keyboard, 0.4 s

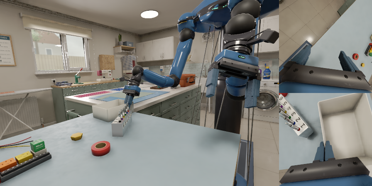R -81 202 764, -31 87 -39, -77 0 63, 7. L 235 81 353, -31 87 -38, -95 -30 10, 94. Camera 256, -1 17 99, 100 4 0

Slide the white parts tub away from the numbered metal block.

R> a4 f1 s4 x7
